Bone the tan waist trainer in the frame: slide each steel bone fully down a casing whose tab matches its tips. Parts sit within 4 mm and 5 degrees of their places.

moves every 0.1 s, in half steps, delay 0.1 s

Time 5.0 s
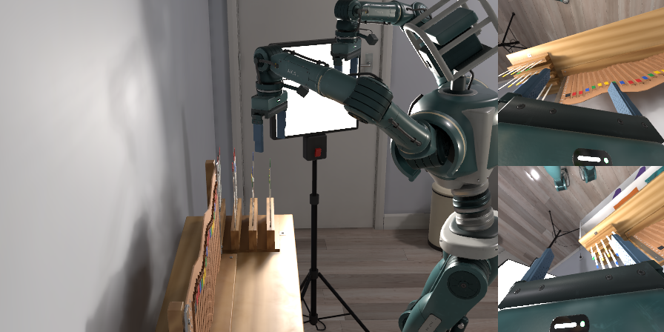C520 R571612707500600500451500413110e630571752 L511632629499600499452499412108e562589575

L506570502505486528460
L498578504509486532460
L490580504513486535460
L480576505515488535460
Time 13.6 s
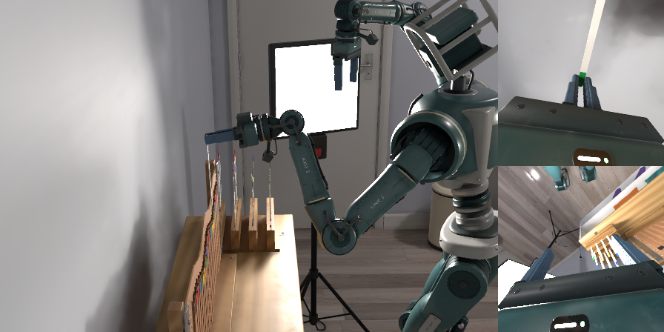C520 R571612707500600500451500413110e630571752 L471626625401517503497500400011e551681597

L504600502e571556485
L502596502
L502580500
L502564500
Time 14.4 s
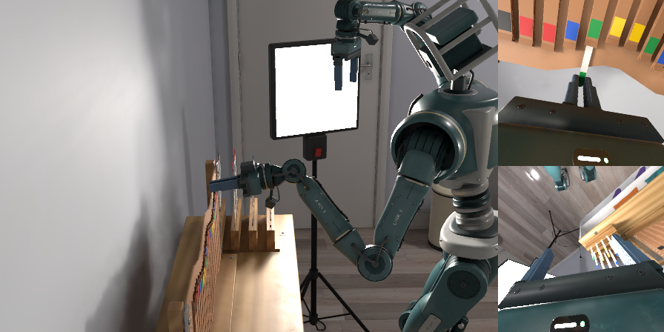C520 R571612707500600500451500413110e630571752 L472657626401517503497500400011e573698594

hold
hold
L504512500
L506524500
L504530500
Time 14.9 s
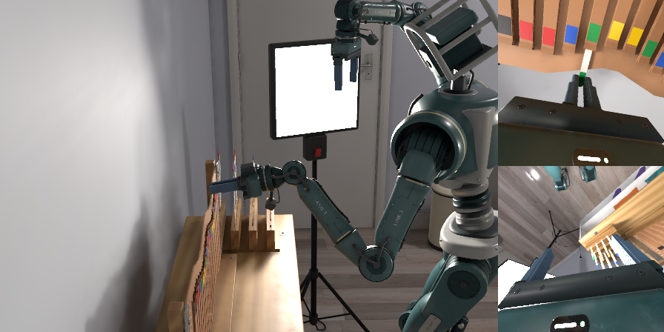C520 R571612707500600500451500413110e630571752 L472659626402517503497500400011e574698594

L502530498
L502526500
L500528500
L500524500
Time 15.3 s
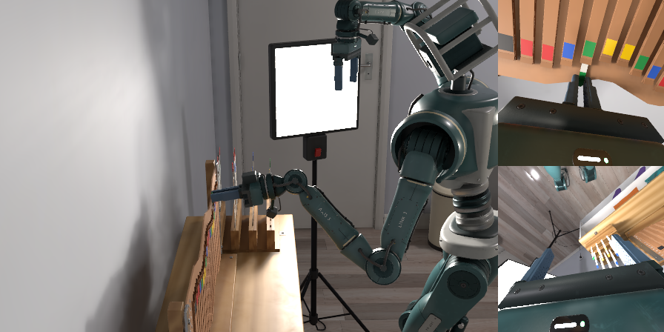C520 R571612707500600500451500413110e630571752 L473664625401516503497500400011e579701595

L498520500
L498512500
hold
hold
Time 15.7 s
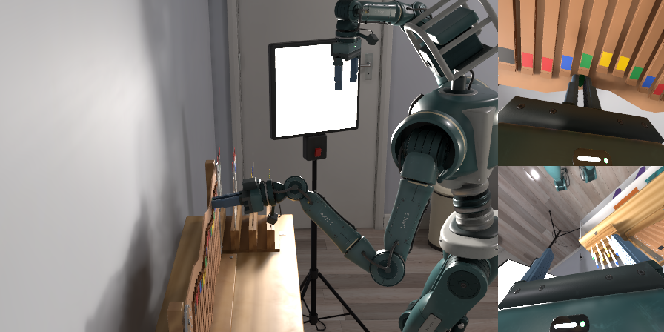C520 R571612707500600500451500413110e630571752 L473668626401517503497500400011e581702595

L512498499498500500510
L530492499
L550482504
L560470512
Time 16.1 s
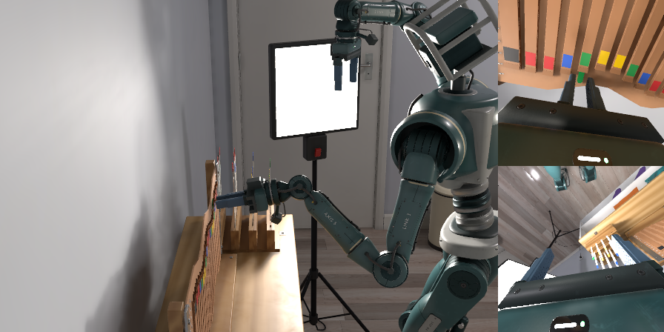C520 R571612707500600500451500413110e630571752 L477667625401517503497500400021e583702594

L557450530
L550430548e457496528
L544422558e432488543
L541422562e423482559
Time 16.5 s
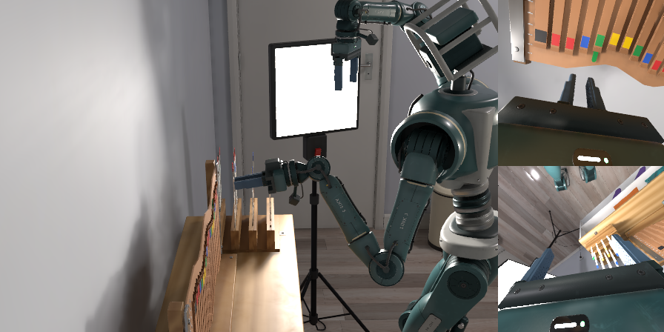C520 R571612707500600500451500413110e630571752 L489655633401517503497500400021e582703597

L541426568e423476573
L545432574e428470583
L549446582e442470588
L552466588e464476589
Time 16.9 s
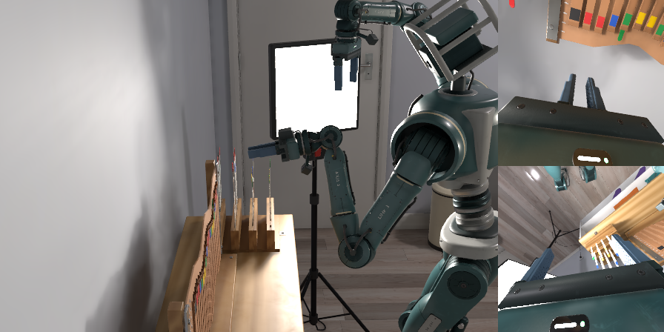C520 R571612707500600500451500413110e630571752 L499640648401517502497500400021e566698612

L554492588e489488576
L554516588e509500560
L551542584e546522552
L545560578e572536541
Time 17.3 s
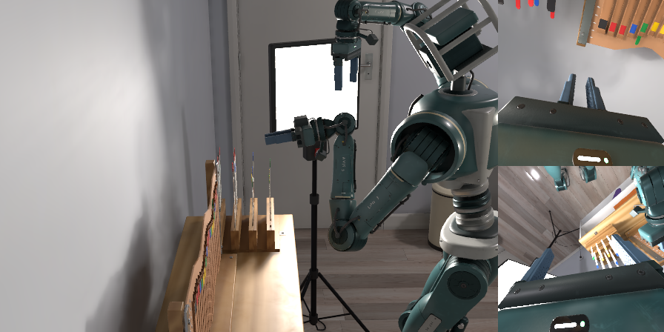C520 R571612707500600500451500413110e630571752 L510640668401517502498500400021e562695629

L537572574500500498500e567534519
L529580569e554526500
L519586565500500500500e544522492
L513588563e538518492
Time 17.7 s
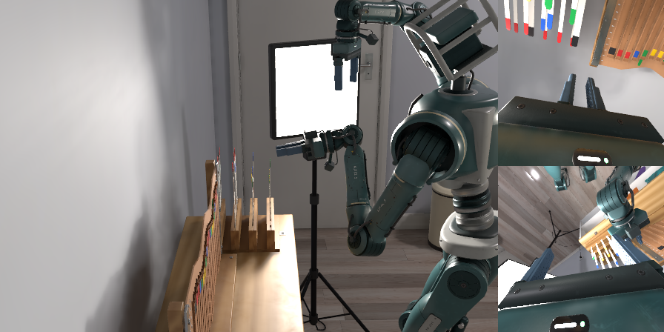C520 R571612707500600500451500413110e630571752 L518656683402517502498500400021e575702634

L511588561500500500500e532514495
L508586556e526510499
L500572548e518506503
L492556538e508502504
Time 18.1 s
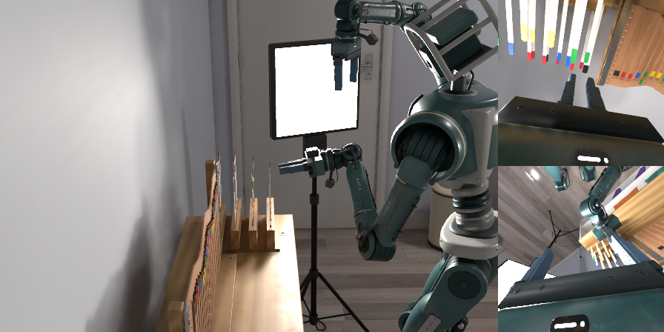C520 R571612707500600500451500413110e630571752 L520674696401517502498500400021e583706633

L475536521
L462516510
L464504502
L474500501
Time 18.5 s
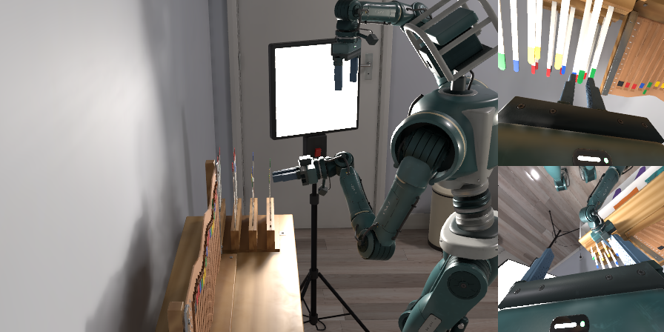C520 R571612707500600500451500413110e630571752 L514681700401517502498500400021e582705634

hold
hold
L500500500
hold
L500500500500500500479
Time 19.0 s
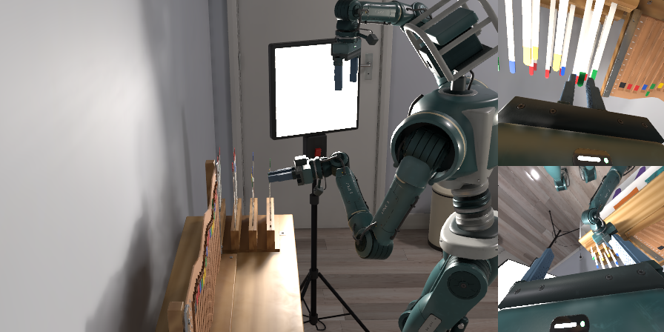C520 R571612707500600500451500413110e630571752 L512681700402517502498500400021e581705634

hold
hold
hold
L500496500
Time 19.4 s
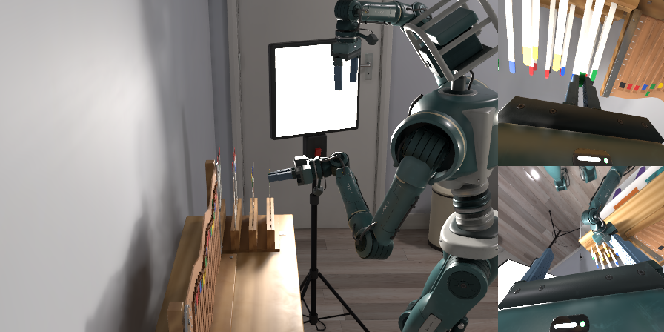C520 R571612707500600500451500413110e630571752 L512681700402517502498500400010e581705634

L500484500
L500468500
L500440500
L500412500e474478539
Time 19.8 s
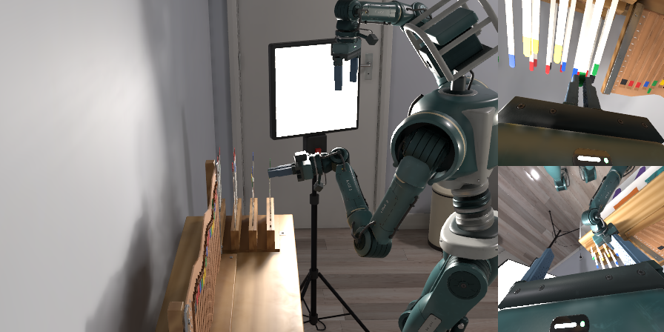C520 R571612707500600500451500413110e630571752 L512676700402517502498500400010e580704635

L500400498e468472547
L500400494e468468547
L499418480e473476531
L496438458e478486507
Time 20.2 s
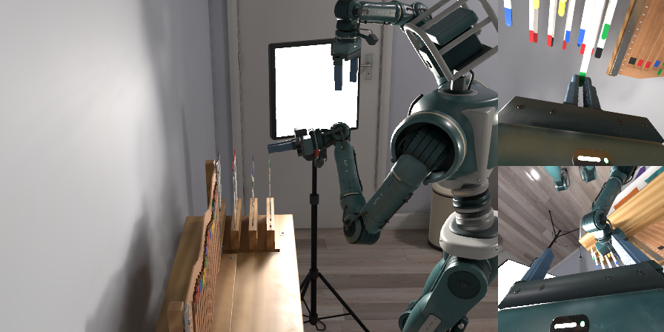C520 R571612707500600500451500413110e630571752 L512655699402517502498500400010e574699644

L493464430e483502471
L488484407e490512444
L476496397e493516428
L466498397e491512422
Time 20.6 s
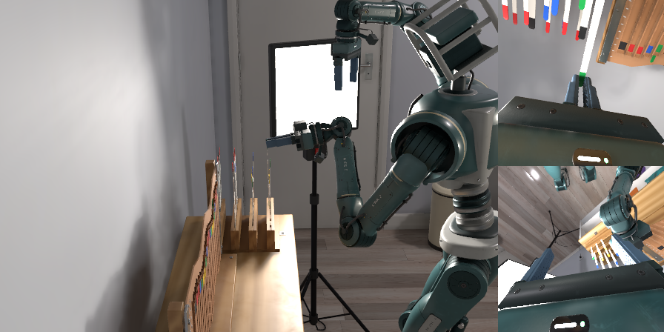C520 R571612707500600500451500413110e630571752 L510648683402517502498500400010e570698639

L454500400e491508420
L446500404e491504422
L444500406e493500422
L444498406e497496422
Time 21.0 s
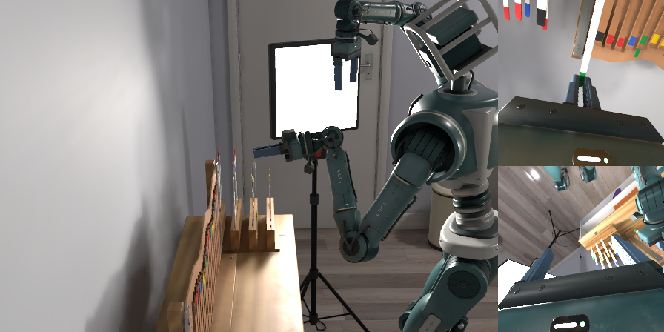C520 R571612707500600500451500413110e630571752 L499648661402517502498500400010e569700622

L444498404e501492424
L446500404e505492426
L452500404e509490426
L458496400
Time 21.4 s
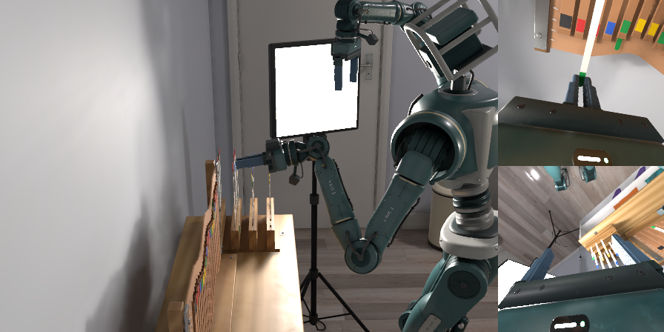C520 R571612707500600500451500413110e630571752 L487648640402517502498500400010e569699606

L470482401
L480466403
L487440417500500500500
L491420434
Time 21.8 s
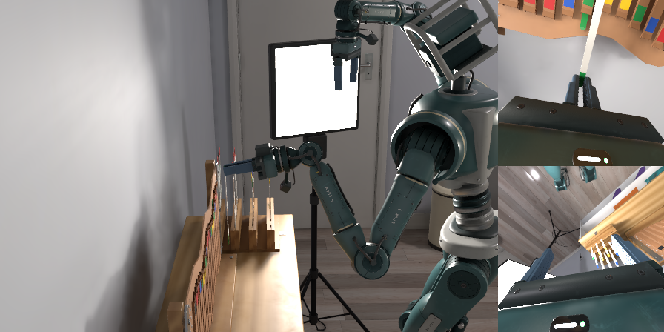C520 R571612707500600500451500413110e630571752 L481643619402517502498500400010e570695592

L492408446500500500500
L492406452
L488418455e455436470
L484434463
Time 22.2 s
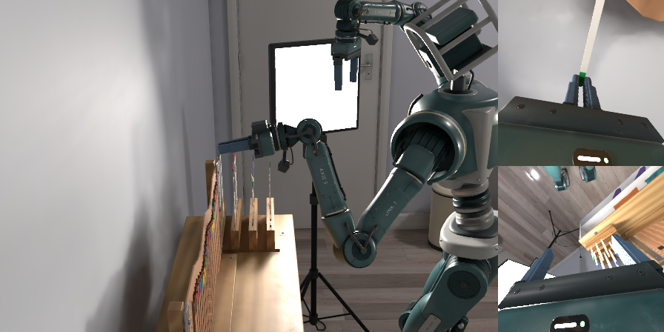C520 R571612707500600500451500413110e630571752 L479623608402517502498500400010e559682585

L471460473
L463482482
L464496491
L476500495
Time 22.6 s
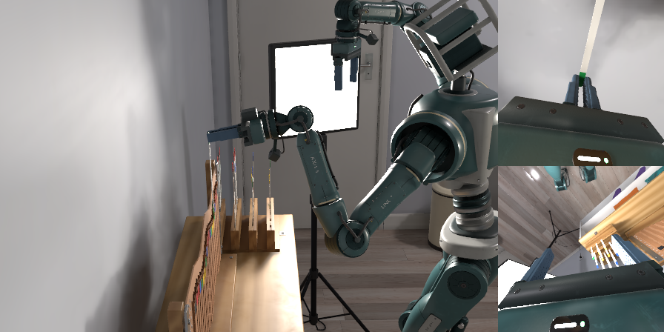C520 R571612707500600500451500413110e630571752 L473616602402518502498500400010e554673581

L488500498
hold
hold
hold
L500508502500500502509
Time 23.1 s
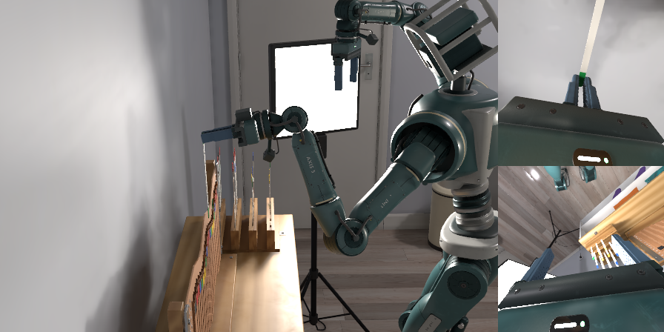C520 R571612707500600500451500413110e630571752 L470616602402518502498500400010e553673581

L500518502
L500526502
L500530502500500500509
L502544502
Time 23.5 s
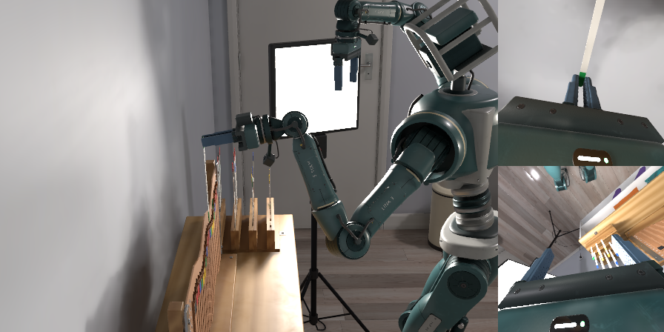C520 R571612707500600500451500413110e630571752 L470619602401517502498500400011e555676582

L502566502
L504588500
L506602500
L504608500
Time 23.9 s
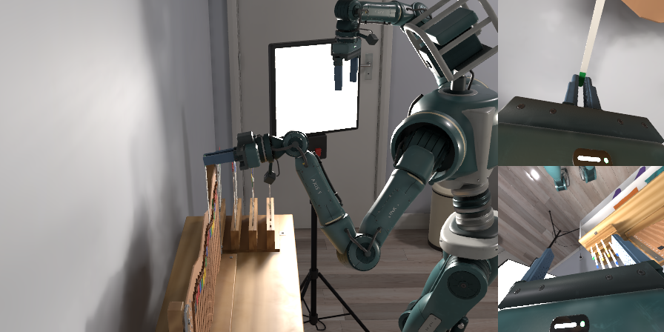C520 R571612707500600500451500413110e630571752 L471633602401517502497499400011e563686584

L502606500
L502594500
L502578498
L500556500
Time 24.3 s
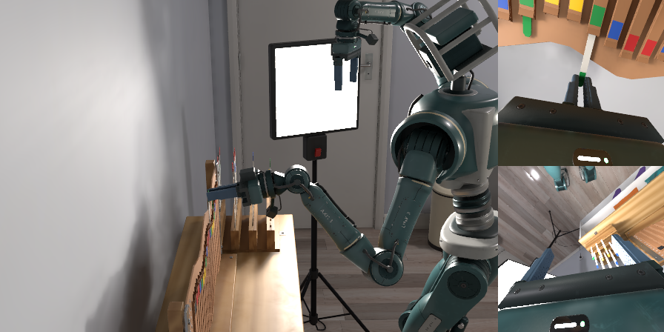C520 R571612707500600500451500413110e630571752 L472655602401517502498499400011e578698589

L500540500500500498500
L500530500
L500526500
L500528502
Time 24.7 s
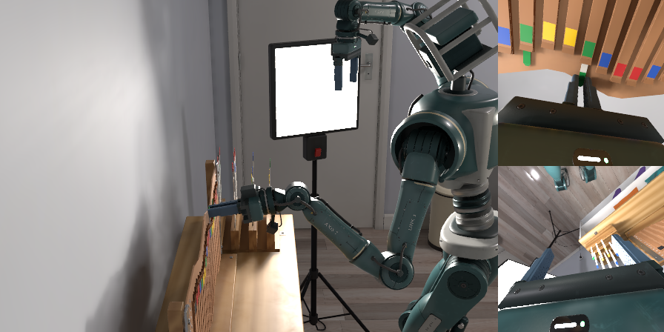C520 R571612707500600500451500413110e630571752 L472664602401516502498499400012e584701590

L498520500
L498510500
hold
hold
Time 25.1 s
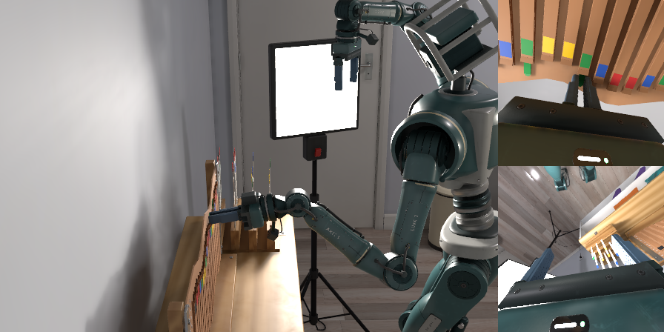C520 R571612707500600500451500413110e630571752 L472668602402517502497500400011e587702591

L514496501500500500510
L530492501
L546484504
L550474512
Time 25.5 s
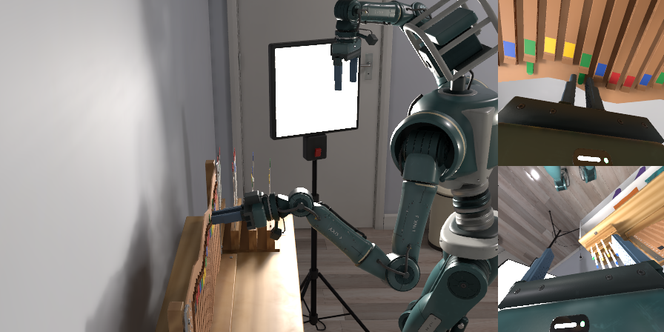C520 R571612707500600500451500413110e630571752 L475668602402517502497500400021e589703591

L537456534
L522440557
L509428572
L505424580
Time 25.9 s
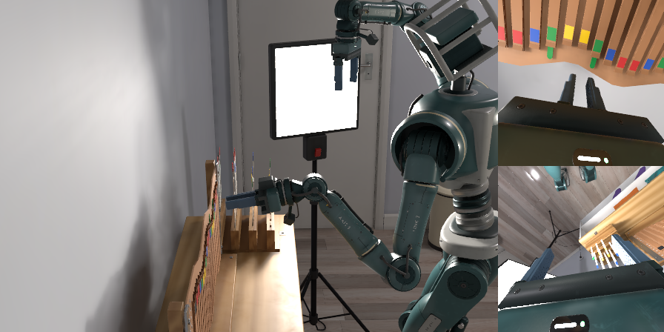C520 R571612707500600500451500413110e630571752 L483659609402517502497500400021e587703593

L503424584
L504430586
L512434589
L524440591
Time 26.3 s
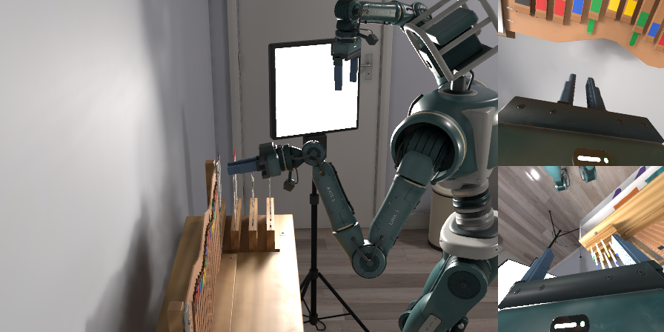C520 R571612707500600500451500413110e630571752 L484643627402517502498500400021e568698603

L542450590
L556464588
L564482587
L566498587
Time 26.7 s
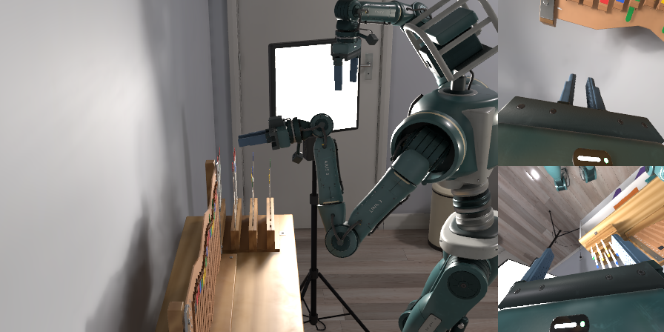C520 R571612707500600500451500413110e630571752 L493632647401517502498500400021e556692618

L567518585
L565534585e538522558
L559550581e564538555
L555560576e586546550
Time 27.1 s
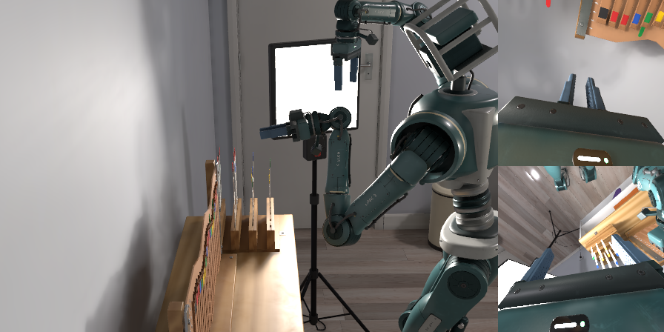C520 R571612707500600500451500413110e630571752 L507635665401517502498500400021e560693632

L545570574e583542527
L533576575e564530507
L521580573500498500500e546522496
L515584575e538516498
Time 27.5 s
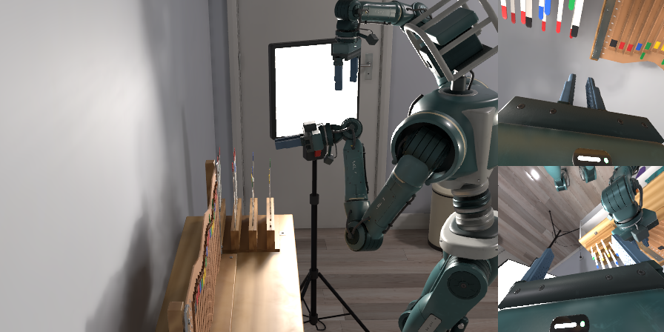C520 R571612707500600500451500413110e630571752 L517649682401517502498500400021e576702638

L511586573e532512499
L509586570e528510503
L507586568e524506507
L505584564e518502511
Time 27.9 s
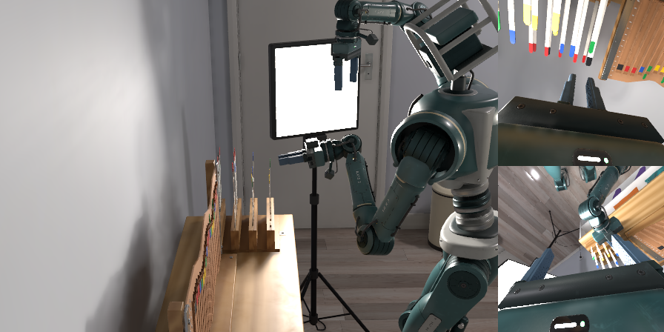C520 R571612707500600500451500413110e630571752 L520668698401517501499500400021e583704639

L500574554
L492556544
L475534527
L461514512
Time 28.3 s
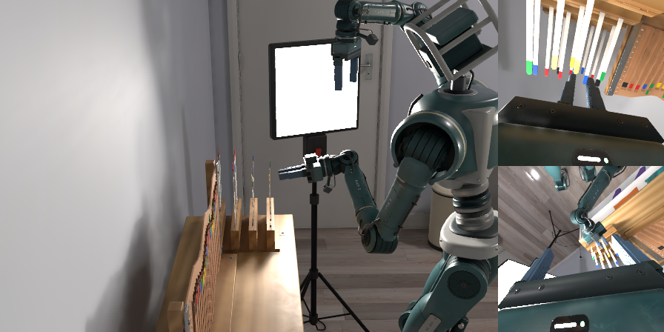C520 R571612707500600500451500413110e630571752 L520683710401517501499500400021e586704642

L462506504
L474502501
L486498499
hold
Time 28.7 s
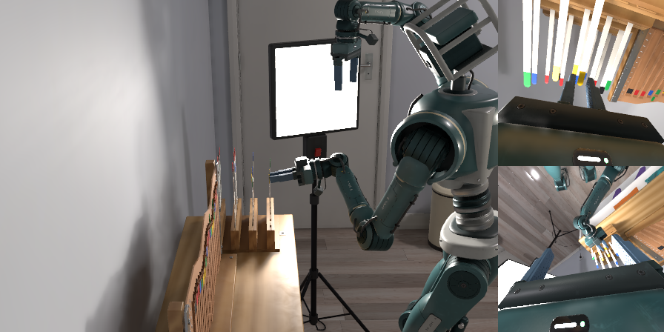C520 R571612707500600500451500413110e630571752 L513686712401517502498500400021e583703643

L500500500
hold
L500500500500500500479
hold
hold
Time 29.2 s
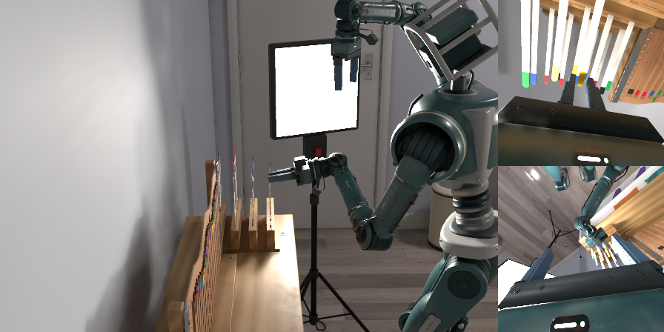C520 R571612707500600500451500413110e630571752 L512685712401517502498500400018e583703643

hold
L500498500
L500486500
L500470500
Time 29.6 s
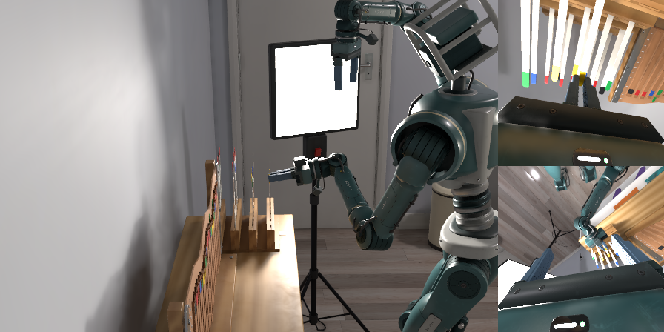C520 R571612707500600500451500413110e630571752 L512685712401517502498500400010e583703643

L502442500
L502414500e481482529
L500400498e474474537
L500402496e474472539
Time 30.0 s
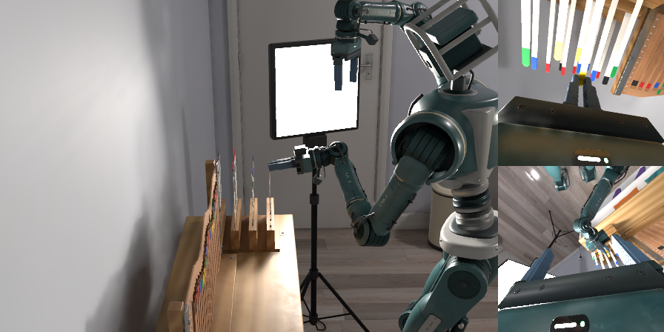C520 R571612707500600500451500413110e630571752 L512673711401517502498500400010e580701647

L499418482
L498436464
L497462438
L494482412
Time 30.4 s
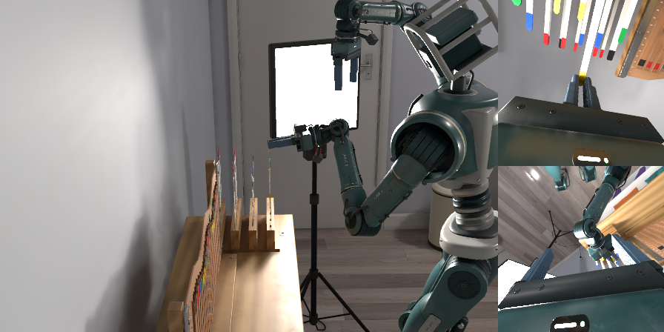C520 R571612707500600500451500413110e630571752 L512655708402517502498500400010e576696652

L492494398
L490498394e495522424
L480500395e491518420
L468500397e491512420
